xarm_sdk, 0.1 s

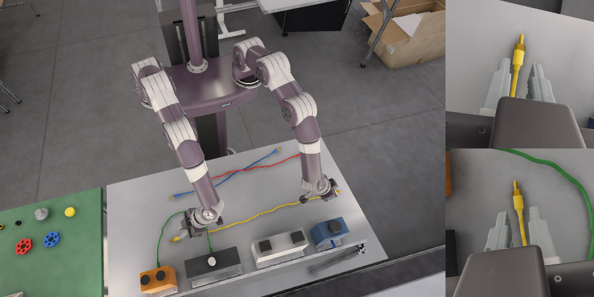R 540 -205 64, 2 -60 -80, -100 -6 2, 23. L 524 424 48, -2 59 -81, 100 3 0, 24. Base. Camera 821 -66 1073, -52 8 -85, 23 97 -5
right.set_servo_cartesian([539.9, -204.8, 64.3, 178.5, -36.8, -85.4])
right.set_gripper_position(212)
left.set_servo_cartesian([523.5, 423.8, 48.2, 179.7, -36.2, 92.0])
left.set_gripper_position(213)
base.move(0.0, 0.0, 0.0)

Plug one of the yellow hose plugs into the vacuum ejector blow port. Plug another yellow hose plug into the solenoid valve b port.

right.set_servo_cartesian([543.5, -223.1, 38.3, 178.4, -36.9, -85.8])
left.set_servo_cartesian([521.9, 437.4, 31.7, 179.8, -36.7, 92.2])
base.move(-0.2, 0.0, 0.0)
